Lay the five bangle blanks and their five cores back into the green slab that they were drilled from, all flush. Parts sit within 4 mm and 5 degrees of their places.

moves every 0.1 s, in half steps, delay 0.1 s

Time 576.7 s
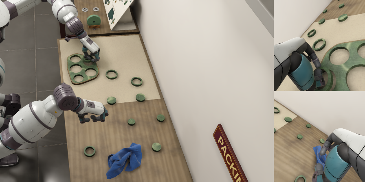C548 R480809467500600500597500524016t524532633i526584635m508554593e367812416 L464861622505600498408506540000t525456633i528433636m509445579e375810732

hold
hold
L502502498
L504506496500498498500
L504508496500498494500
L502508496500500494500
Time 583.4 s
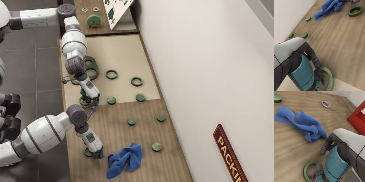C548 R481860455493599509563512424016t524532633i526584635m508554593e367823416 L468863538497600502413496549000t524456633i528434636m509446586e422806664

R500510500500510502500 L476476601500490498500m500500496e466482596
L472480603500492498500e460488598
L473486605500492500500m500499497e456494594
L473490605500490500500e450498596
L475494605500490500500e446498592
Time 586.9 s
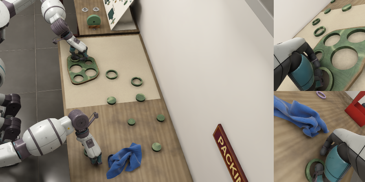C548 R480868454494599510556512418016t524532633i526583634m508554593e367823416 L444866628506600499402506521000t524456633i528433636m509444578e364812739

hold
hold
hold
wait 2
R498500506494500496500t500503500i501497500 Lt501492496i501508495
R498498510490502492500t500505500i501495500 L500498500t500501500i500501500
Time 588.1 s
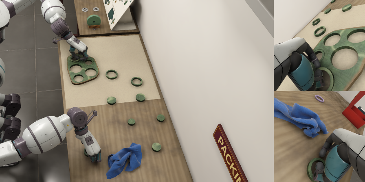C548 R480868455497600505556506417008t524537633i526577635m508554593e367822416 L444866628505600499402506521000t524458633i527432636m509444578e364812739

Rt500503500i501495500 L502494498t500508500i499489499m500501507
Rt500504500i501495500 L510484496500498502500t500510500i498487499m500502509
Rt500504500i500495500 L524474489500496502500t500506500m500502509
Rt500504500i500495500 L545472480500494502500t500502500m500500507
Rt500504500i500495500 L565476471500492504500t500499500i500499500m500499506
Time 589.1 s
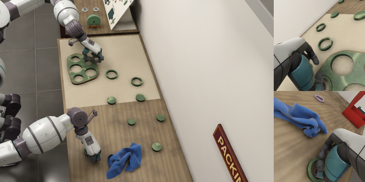C548 R480868455497600505556506417000t524544633i528567636m508554592e367822416 L469859618500600500401500512013t524465633i526418635m509446593e386807723

R498478510500490498500t502515493i503484491m500500496 L596508458500492502500
R495470528500486498500m500500496 L596510458500490502500
R490468550500484498500m500500496 L592514460500490502500
R485468575500480498500m500500496 L581516466500492500500e545504436
R482470593500478498500 L563518473500494500500
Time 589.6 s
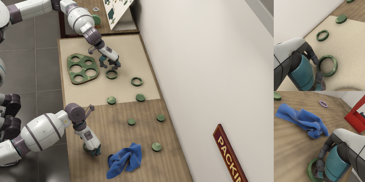C548 R479862461498600504564504423000t524544633i527567636m509554586e367822416 L495861606496600500400496504013t524465633i526418635m509446593e404808703

R480474603500478498500i503485490m500500496 L543518482500494500500
R481478605500478500500 L526520491500496500500
R479484607502476500500m500501497e529396523 L512514497
R479488607502476498500e531416527
R481490605502478498500e537418532
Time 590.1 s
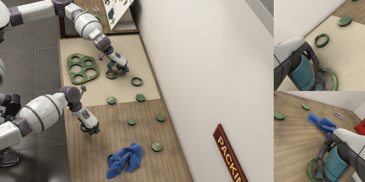C548 R473856488499600502579502438000t525544633i529567636m509554581e373794419 L506865602494600500400494500013t524465633i526418635m509446593e411810693

R481490607502478498500m500501498
R481492607502478498500
R481494607502476498500
R481496607502476500500
R479498607502478500500
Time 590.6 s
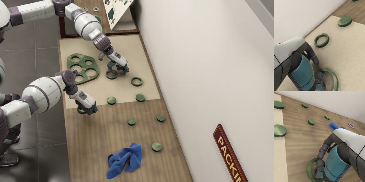C548 R467854520501600501591499458000t525544633i529567636m509556578e388768435 L506865602494600500400494499013t524465633i526418635m509446593e410810694

R481498609502478498500
R481500609502476498500
R481500607502476498500
R481502607502478498500
R481504607500478498500
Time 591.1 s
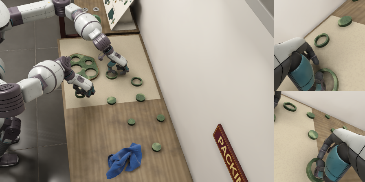C548 R462854546502600501597498477000t525544633i529567636m509556578e400756451 L506865602494600500400494499013t524465633i526418635m509446593e410810694

R481506607500476498500e555478580
R481506609502476498500e561508563
R483508605502478498500e568532555
R486512589502480498500e566550541
R487514573502480500500e555558528
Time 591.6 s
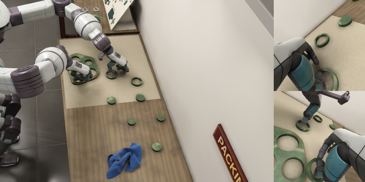C548 R455856578505600500600495500000t525544633i529567636m509556578e420755474 L506865602495600500400495500013t524465633i526418635m509446593e410810694

R492514550502484500500e537540518
R495514530502488498500e521520513
R497508514
R498502504502498500500
hold
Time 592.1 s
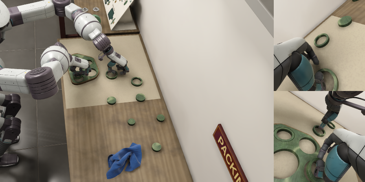C548 R453859588506600501599494510000t525544633i529567636m509556578e425760478 L506865602495600500400495500013t524465633i526418635m509446593e410810694

Ri502484489
hold
R502504500500500498500
R504508500498500496500e508512504
R504512500498500494500e510514506
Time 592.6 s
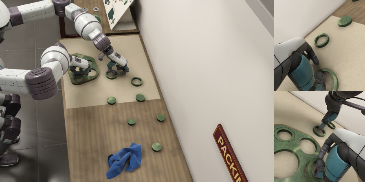C548 R454860588506600501599494511000t525544633i528567636m509556578e425761478 L506865602495600500400495500013t524465633i526418635m509446593e410810694

R506512500498500494500e510514506
R504508502e510516502
R500510500500500498500e510522498
R500510500e510524496
R500512500
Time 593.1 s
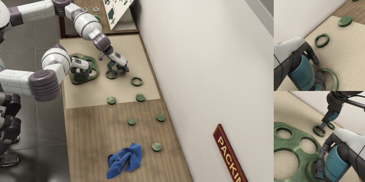C548 R455863588510599500599490511000t525544633i528567636m509556578e429767478 L506865602495600500400495500013t524465633i526418635m509446593e410810694

R500512500
hold
R498502500
hold
hold
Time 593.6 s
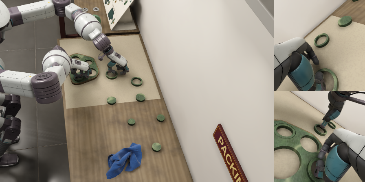C548 R455865588510599500599490511000t525544633i528567636m509556578e430768478 L506865602495600500400495500013t524465633i526418635m509446593e410810694

Rt502513493i503486490
R500498500t501506497i501493496
Rt501500500i501500500
Rt500499500
Ri500501500
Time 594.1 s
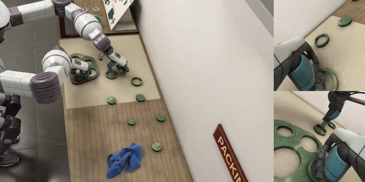C548 R455865588510599500599490511000t525544633i528567636m509556578e429768478 L506865602495600500400495500013t524465633i526418635m509446593e410810694

Rt500499500i500501500
R502498500t500498500i500503500
R502494498t500495500i499507500m500499502
R510484490t499492500i498511499m500499507
R519476479t500490500i498512499m500501508
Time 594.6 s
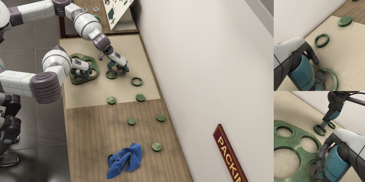C548 R455864588510600500599490511003t525540634i528572636m509555579e428767477 L506865602495600500400495500013t524465633i526418635m509446593e410810694

R536474462500500502500t500489500i498512499m500501509
R552476448t500489500i498511500m500500507
R565480433500502502500t499489505i498511500m500499506
R573484425500502502500t497489511i498511506m500499504e457524428
R575488421500500504500t496489515i498507509e459534432
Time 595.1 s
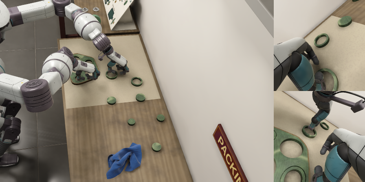C548 R466858576509600500599492510026t524525634i525589636m509555591e421768464 L506865602495600500400495500013t524465633i526418635m509446593e410810694

R577490421t498492514i497510515
R577492423500502502500t502493509i498509514
R575494423t502497504
R577496423500502502500t501500501
R577498421t499500501e479526469
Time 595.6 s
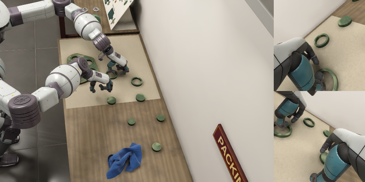C548 R487855555505600500599495510048t523512652i521605654m509554593e411775449 L506865602495600500400495500013t524465633i526418635m509446593e410810694

R577498421e483526475
R577500421500500502500e487520481
R577500421500502502500t499500500
R575502421
R575506423500502500500
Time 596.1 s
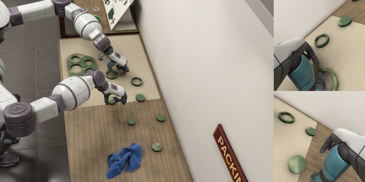C548 R511855532502600500600498509047t522512653i521605655m509554593e407781443 L506865602495600500400495500013t524465633i526418635m509446593e410810694

R575508425500500502500
R565510433498500502500
R552510446e512514505
R536512464500502500500
R521514477
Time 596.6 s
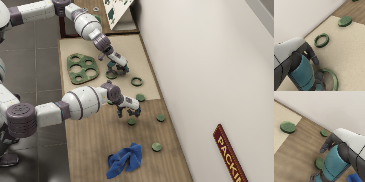C548 R527857515500600500600500509047t521512653i521605655m509554593e409783444 L506865602495600500400495500013t524465633i526418635m509446593e410810694

R510508490
hold
hold
hold
L500510500t500498500i500503500
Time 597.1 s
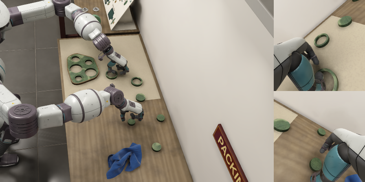C548 R530859512500600500600500508047t521512653i521605655m509554593e410785444 L506865602495600500400495500013t524465633i526418635m509446593e410810694

L498520498t500496500i500505500
L498522500
L500514500t500497500i501505500
L500506500t500498500i501505500
Li501505500
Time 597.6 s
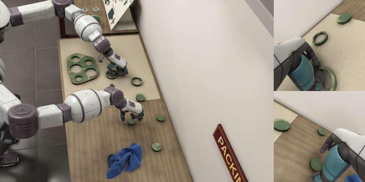C548 R530859512500600500600500508047t521512653i521605655m509554593e410785444 L506869602495600500400495499007t524462633i526423635m509446593e410812694

Lt500497500i500505500
Lt500496500i500505500
Lt500496500i500505500
Lt500496500i501505500
Lt500496500i500501500
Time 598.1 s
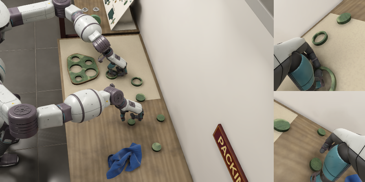C548 R530859512500600500600500508047t521512653i521605655m509554593e410785444 L506869602495600500400495500000t524457634i527431636m509446593e410812694

Lt501498498i501503498
Lt501492495i501508495m500500497
L500500500t502487492i503514491m500501496
L498490500t502486492
L494478500500502498500t502485493i503515492m500500496
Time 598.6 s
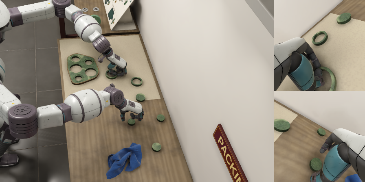C548 R530859512500600500600500508047t521512653i521605655m509554593e410785444 L506869602495600500400495500000t524455633i528433635m509446590e410812694

L480464503500504496500m500500496e489478519
L462458504500506496500m500500496e483472527
L438456507500508496500i503514491m500500496e476476537
R500498500 L418462510500508498500e466480550
L404472510500508498500m500500496e462484552
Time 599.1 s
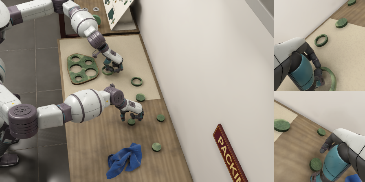C548 R530859512500600501600500508047t521512653i521605655m509554593e410785444 L497860602498600500400498504000t524455633i528433636m509446584e406807700

L400482510500508498500e460490552
L398490510500508498500m500499497e458494552
L398498510500508498500e458500550
L398504508498508498500e460504544
L402512508498508498500e460508544
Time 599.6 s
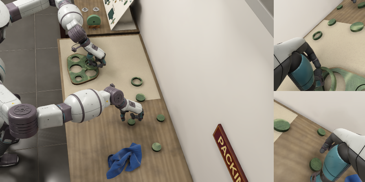C548 R530858512500600501600500508047t521512653i521605655m509554593e410784444 L471856605502600500401502511000t524455633i527433636m509445580e395805714

L414516508500508500500e465506536
L432518507500506500500
L456520504500504500500
L474522503500504500500
L490514500
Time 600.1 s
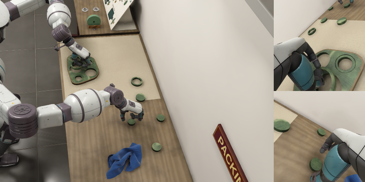C548 R530858512500600500600500508047t521512653i521605655m509554593e410784444 L449860607505600499402505517000t524455633i527433636m509445580e385808724

hold
hold
L500498500
hold
L500504500
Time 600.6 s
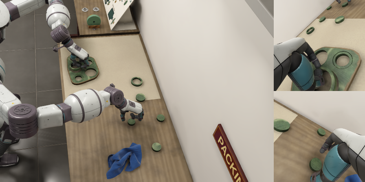C548 R530859512500600500600500508047t521512653i521605655m509554593e410784444 L449862607505600499402505518000t524455633i527433636m509445580e385809724

L502510498
L502512498
L500510500
L500510500
L500512500
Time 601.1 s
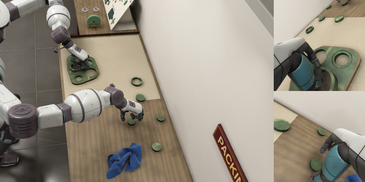C548 R530859512500600500600500508047t521512653i521605655m509554593e410784444 L449864606505600499402505518000t524455633i527433636m509445580e386811723

L500512500
L500510500
hold
hold
hold
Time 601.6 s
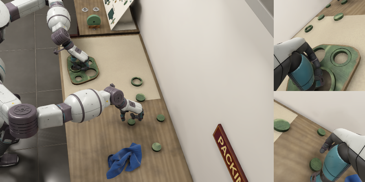C548 R530859512500600500600500508047t521512653i521605655m509554593e410784444 L449866606505600499402505518000t524455633i527433636m509445580e386812723

R500522500t500501498i500498498 Lt501491496i502509495m500500499
R500544500t501505492i501495492 L500498500t500498499i500502499m500500499
R502544500t503509484i502492487 Lt500501500i500499500m500500501
R502528500t503510482i503491483 Lm500500501
R500516500t501508487i502491488 Lt500501500i500499500
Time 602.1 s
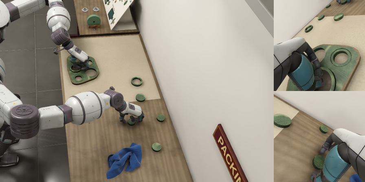C548 R531866512500600500600500508035t523520643i523597645m509554593e411786445 L449866606505600499402505518000t524457634i527432636m509445579e386812723

Rt500507494i501491493 L500498500t500501500i500499500
Rt500506498i501491498 L500496500t500504500i499496500
Rt500506499i501494499 L502494500t500507499i499490499m500501505
Rt500507500i500498500 L512486497t500510501i498488499m500501508e506484494
Rt500500501i501496498m500500499 L526478495500498502500t500507500m500501509
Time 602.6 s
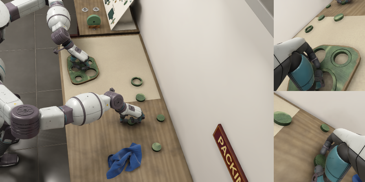C548 R531867512500600500600500508021t524528633i525585635m509554593e412786445 L449865606505600499402505518003t524460633i527428636m509445581e386811723

Rt501505500i502489496m500499496 L546476492500496502500t500503500m500500507
Rt502510497i503484493 L568480487500496502500t500499499i500498500m500500505
R500502500t501512497i502487495m500500496 L585486484500496502500e536488462
Rt502517493i503483494m500500496 L595488482500496502500t500499500e540488456
Rt501517493m500500496 L597490482500496502500m500499501e542494452
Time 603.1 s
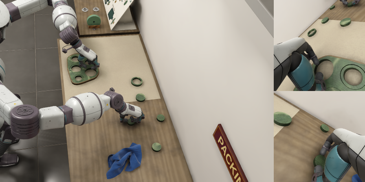C548 R531867512500600500600500508020t524528635i526583635m509554589e411787445 L464860604503600499401503515013t524466633i526418635m509446592e393807717

R500502500t501515494i502485495m500500496 L599494482500494502500e542498450
R498492502500498500500t501514494i502484494m500500496 L601498482500494500500e542500446
R492482508m500500496 L601498482500496500500e542498442
R479470521500498500500t500510496i502487495m500500496 L599500482500496500500
R463464534500496500500t500505497i501491497m500500496 L597502482500494500500
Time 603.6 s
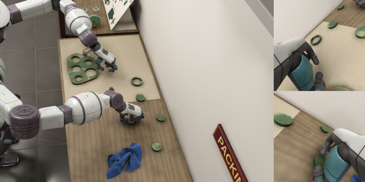C548 R530865513500600500600500509020t525529634i526584636m509554582e411786445 L491859599499600499401499511013t524465633i526418635m509445593e405806702

R446464552500494500500i501492497m500501497 L597504484502494500500
R431470565m500502498 L599504482502496500500e535502432
R425476571500496502500t500506497i502491496 L599508482500496500500e537502424
R423482573500494502500t500507497i502489496 L599510482500494500500e535504418
R421488575500494502500t500508496i502488495e496490500 L599512482
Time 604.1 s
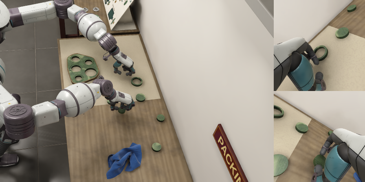C548 R512856529501600500599499513021t525529634i526584636m509556578e406781442 L521860594496600500400496506013t524465633i526418635m509445593e418808678

R419492576500494502500t500510496e500494502 L595514482500496498500
R421496575502494502500i502486494 L583516486500494500500
R421494575502494500500 L568512489
R419498576500494502500 L546516492502496498500
R419498576500494502500 L528516495
